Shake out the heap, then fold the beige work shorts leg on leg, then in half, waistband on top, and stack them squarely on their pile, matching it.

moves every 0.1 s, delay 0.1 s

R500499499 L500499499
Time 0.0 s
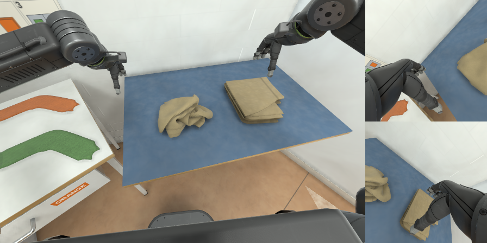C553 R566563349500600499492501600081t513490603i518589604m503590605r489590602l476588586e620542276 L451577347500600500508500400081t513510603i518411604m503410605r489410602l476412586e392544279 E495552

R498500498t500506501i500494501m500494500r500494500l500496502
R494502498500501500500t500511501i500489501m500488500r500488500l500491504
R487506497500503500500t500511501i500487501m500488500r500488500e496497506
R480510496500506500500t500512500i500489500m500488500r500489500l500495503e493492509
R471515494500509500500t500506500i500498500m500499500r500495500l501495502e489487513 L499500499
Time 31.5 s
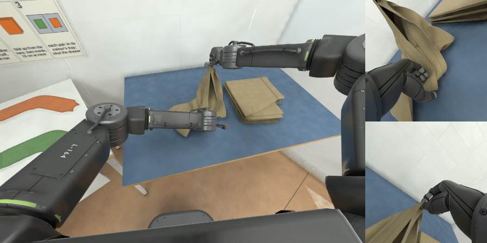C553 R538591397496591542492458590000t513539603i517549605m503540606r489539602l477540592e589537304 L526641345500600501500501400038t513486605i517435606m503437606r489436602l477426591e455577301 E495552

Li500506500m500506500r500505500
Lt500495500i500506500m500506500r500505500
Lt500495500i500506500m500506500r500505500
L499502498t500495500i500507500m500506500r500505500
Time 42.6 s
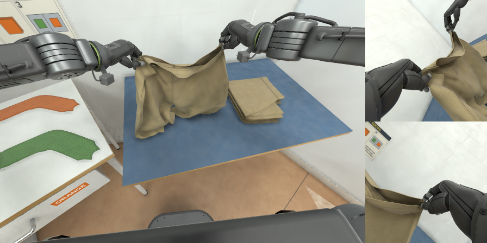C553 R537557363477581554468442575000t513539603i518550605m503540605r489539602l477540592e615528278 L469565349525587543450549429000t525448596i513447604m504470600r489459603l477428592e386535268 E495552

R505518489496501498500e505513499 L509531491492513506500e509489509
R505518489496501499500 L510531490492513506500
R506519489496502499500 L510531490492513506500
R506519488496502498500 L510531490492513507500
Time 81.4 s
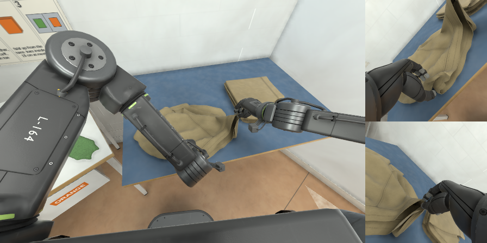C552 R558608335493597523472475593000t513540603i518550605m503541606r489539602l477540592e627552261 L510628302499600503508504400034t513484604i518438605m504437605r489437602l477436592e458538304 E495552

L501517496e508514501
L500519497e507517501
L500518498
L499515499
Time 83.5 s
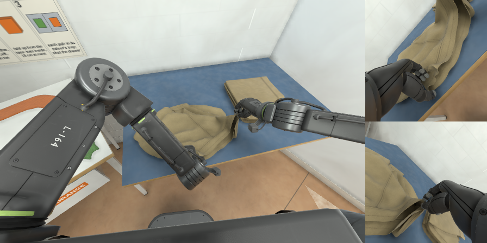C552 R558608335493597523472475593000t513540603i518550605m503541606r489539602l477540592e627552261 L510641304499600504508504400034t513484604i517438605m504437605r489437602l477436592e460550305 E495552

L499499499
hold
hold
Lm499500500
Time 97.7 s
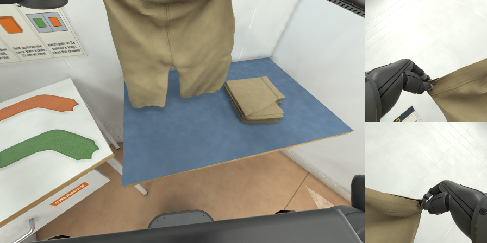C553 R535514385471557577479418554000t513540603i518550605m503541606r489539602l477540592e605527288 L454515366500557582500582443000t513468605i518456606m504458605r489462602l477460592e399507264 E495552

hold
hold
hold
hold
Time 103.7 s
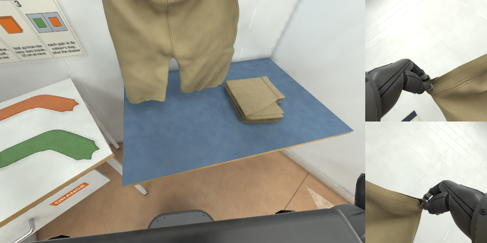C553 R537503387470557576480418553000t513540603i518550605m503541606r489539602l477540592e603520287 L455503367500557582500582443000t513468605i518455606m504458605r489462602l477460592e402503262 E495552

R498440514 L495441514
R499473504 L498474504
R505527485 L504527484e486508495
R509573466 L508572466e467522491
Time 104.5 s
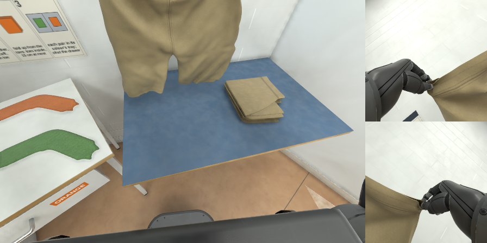C553 R540504383471557577480418553000t513540603i518550605m503541606r489539602l477540592e607521283 L455504363500557582500582443000t513468605i518455606m504458605r489462602l477460592e399505261 E495552

R489419538e440457522 L489420539e538474512
R490426531 L491428532e537476511
R494457514 L496458514
R502511490 L502510489
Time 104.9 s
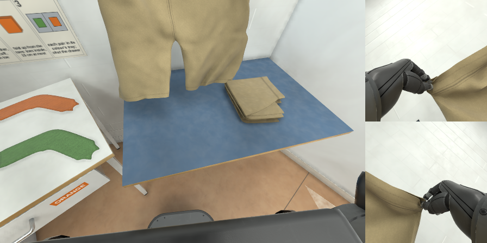C553 R537487392471558576479419554000t513540603i518550605m503541606r489539602l477540592e593511288 L453487372500558581500581442000t513468605i518455606m504458605r489462602l477460592e409498264 E495552

R508559469 L508557468
R510582458 L510580458e463526490
R507562466 L509561467
R502523485 L504524486
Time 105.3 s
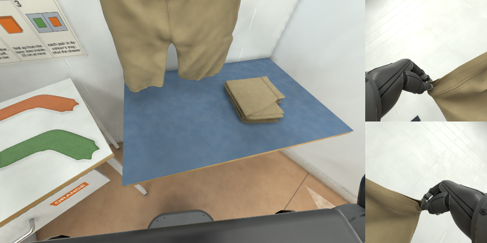C553 R539495388471557577480418554000t513540603i518550605m503541606r489539602l477540592e603517285 L454495367500558582500582442000t513468605i518455606m504458605r489462602l477460592e402503262 E495552

R496471512 L496472513
R491429533e450461519 L489430534e532477509
R490419536 L489420536e537477514
R492443522 L493443522
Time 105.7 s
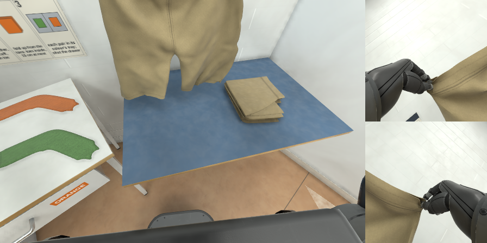C553 R539500385471557576480418554000t513540603i518550605m503541606r489539602l477540592e600516286 L455500366500558582500582442000t513468605i518455606m504458605r489462602l477460592e403502263 E495552

R498491502 L499492502
R504549484 L504549483
R507583474 L507582473
R505569477 L506568478
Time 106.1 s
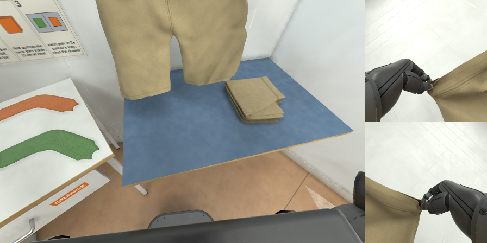C553 R538490391471558577480418554000t513540603i518550605m503541605r489539602l477540592e595512288 L453490371500558582500582442000t513468605i518455606m504458605r489462602l477460592e407500264 E495552

R501537486 L504536488
R499511494
hold
hold
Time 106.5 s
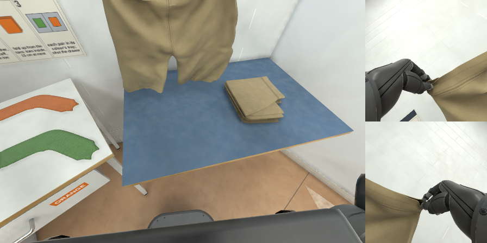C553 R539507386471557577480418553000t513540603i518550606m503541605r489539602l477540592e605523286 L455507366500557582500582443000t513468605i518455606m504458605r489462602l477460592e399508264 E495552

hold
hold
hold
hold
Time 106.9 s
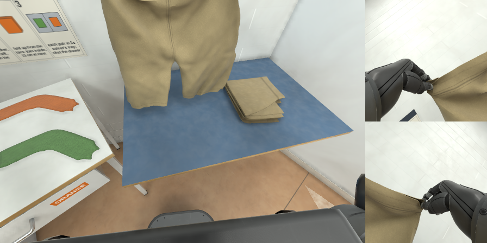C553 R538507386471557577480418553000t513540603i518550606m503541606r489539602l477540592e605523286 L455507366500557582500582443000t513468605i518455606m504458605r489462602l477460592e399508265 E495552

hold
hold
hold
hold
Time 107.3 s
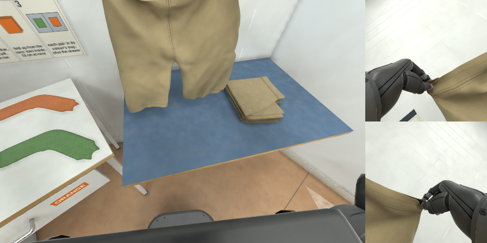C553 R538507386471557577480418553000t513540603i518550606m503541606r489539602l477540592e605523286 L455508366500557582500582443000t513468605i518455606m504458605r489462602l477460592e399508265 E495552

hold
R500499498
hold
hold
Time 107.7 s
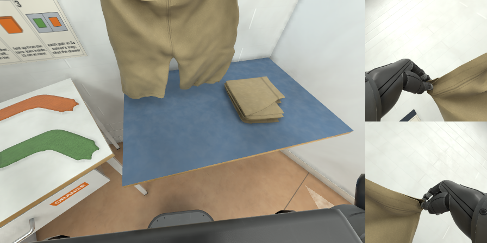C553 R539507386471557577480418553000t513540603i518550606m503541606r489539602l477540592e605523286 L455508366500557582500582443000t513468605i518455606m504458605r489462602l477460592e399508265 E495552

hold
hold
hold
hold
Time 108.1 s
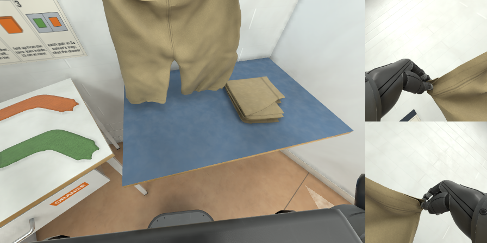C553 R539507386471557577480418553000t513540603i518550606m503541606r489539602l477540592e605523286 L455508366500557582500582443000t513468605i518455606m504458605r489462602l477460592e399508265 E495552

hold
hold
hold
hold
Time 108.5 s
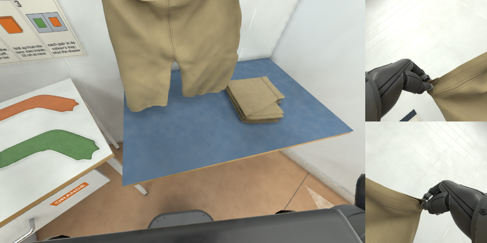C553 R539507386471557577480418553000t513540603i518550606m503541606r489539602l477540592e605523286 L455508366500557582500582443000t513468605i518455606m504458605r489462602l477460592e399508265 E495552

hold
hold
hold
hold
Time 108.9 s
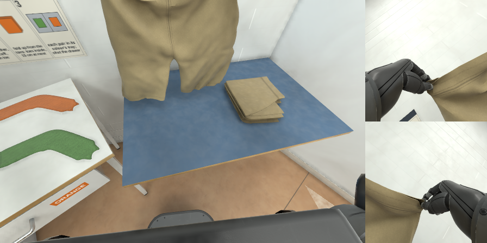C553 R539507386471557577480418553000t513540603i518550606m503541606r489539602l477540592e605523286 L455508366500557582500582443000t513468605i518455606m504458605r489462602l477460592e399508265 E495552

hold
hold
hold
hold
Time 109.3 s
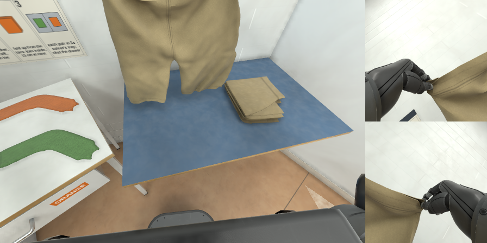C553 R539507386471557577480418553000t513540603i518550606m503541606r489539602l477540592e605523286 L455508366500557582500582443000t513468605i518455606m504458605r489462602l477460592e399508265 E495552

hold
hold
hold
hold
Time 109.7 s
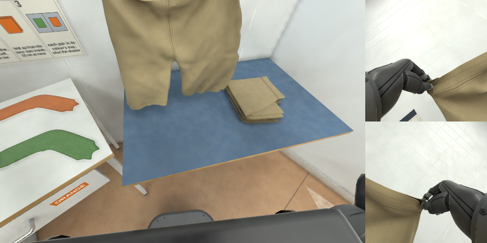C553 R539507386471557577480418553000t513540603i518550606m503541606r489539602l477540592e605523286 L455508366500557582500582443000t513468605i518455606m504458605r489462602l477460592e399508265 E495552

hold
hold
hold
hold
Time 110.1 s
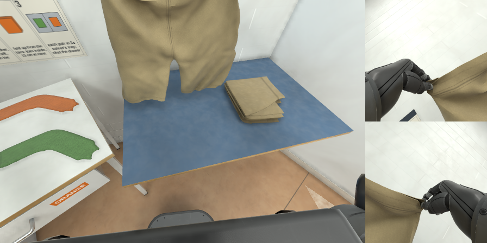C553 R539507386471557577480418553000t513541603i518550606m503541606r489539602l477540592e605523286 L455508366500557582500582443000t513468605i518455606m504458605r489462602l477460592e399508265 E495552

hold
hold
hold
hold
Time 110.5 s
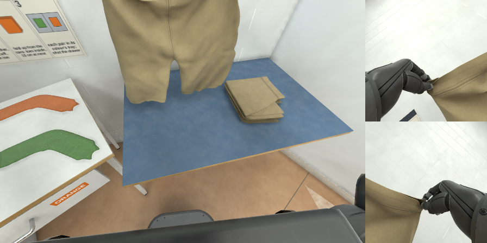C553 R539507386471557577480418553000t513541603i518550606m503541606r489539602l477540592e605523286 L455508366500557582500582443000t513468605i518455606m504458605r489462602l477460592e399508265 E495552

hold
hold
hold
hold
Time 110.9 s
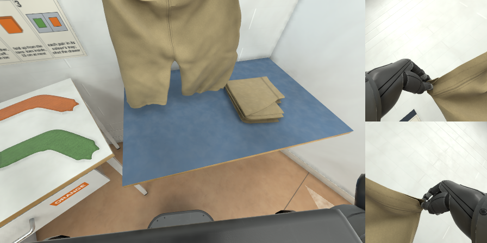C553 R539507386471557577480418553000t513541603i518550606m503541606r489539602l477540592e605523286 L455508366500557582500582443000t513467605i518455606m504458605r489462602l477460592e399508265 E495552

hold
hold
hold
hold
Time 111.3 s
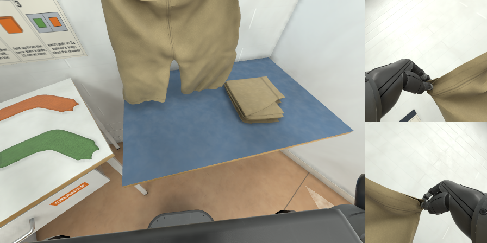C553 R539507386471557577480418553000t513541603i518550606m503541606r489539602l477540592e605523286 L455508366500557582500582443000t513467605i518455606m504458605r489462602l477460592e399508265 E495552

L499500498
R500500498e500497501 Le499498502
Re501496501 Le499495503
Re503494502 Le498492504
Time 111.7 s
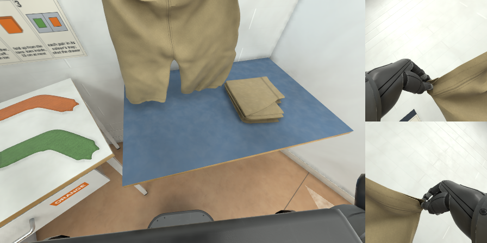C553 R539508386471557577480418553000t513541603i518550606m503541606r489539602l477540592e605522286 L455508366500557582500582443000t513467605i518455606m504458605r489462602l477460592e399508265 E495552

Re503494503 Le497490505
Re504493503 L500500499e496488505
Re504492503 Le496487506
Re504491503 Le496486506
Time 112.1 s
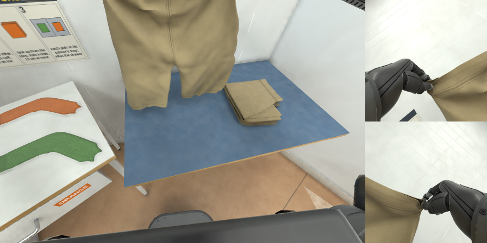C553 R539514386471557577480418553000t513541603i518550606m503541606r489539602l477540592e607526287 L455513366500557582500582443000t513467605i518455606m504458605r489462602l477460592e398510266 E495552

Re504491503 Le496486506
Re504491503 Le496486506
Re503491503 L500499498e497487506
Re502492503 Le497488506
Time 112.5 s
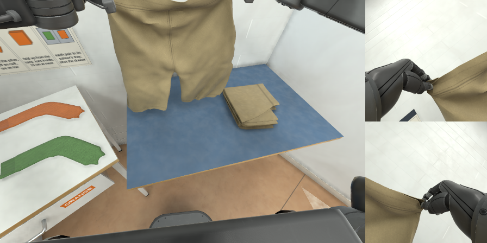C553 R539522386471557577480418553000t513541603i518550606m503541606r489539602l477540592e608531287 L455522366500557582500582443000t513467605i518455606m504458605r489462602l477460592e396513267 E495552

Re502493502 Le498490505
R500498498e501494502 L500498498e499492504
Le499494503
hold
